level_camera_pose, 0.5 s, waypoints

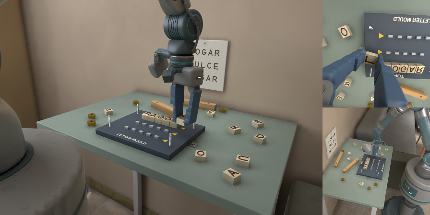R 56 240 617, 1 100 -1, -67 1 74, 28. Base. Camera 311, 1 32 95, 100 -2 0
R514560404501600499433501574028 B500500500

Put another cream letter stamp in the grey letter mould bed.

R498560417500600500516500599016
